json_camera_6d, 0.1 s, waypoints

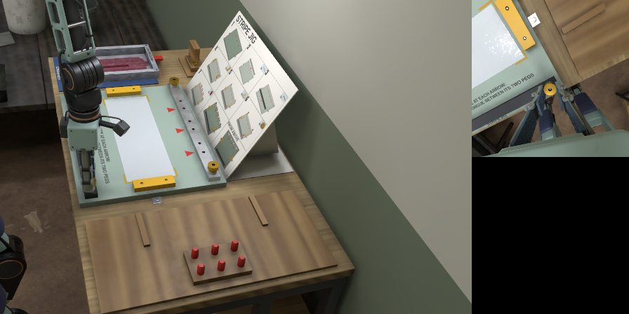R -339 51 1273, -12 77 63, 9 64 -77, 26. Base. Camera 943, 12 -77 -63
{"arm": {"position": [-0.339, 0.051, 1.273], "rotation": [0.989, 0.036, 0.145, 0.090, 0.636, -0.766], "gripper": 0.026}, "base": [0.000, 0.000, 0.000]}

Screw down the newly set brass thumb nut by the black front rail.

{"arm": {"position": [-0.339, 0.051, 1.273], "rotation": [0.987, 0.026, 0.157, 0.105, 0.636, -0.764], "gripper": 0.039}, "base": [0.000, 0.000, 0.000]}
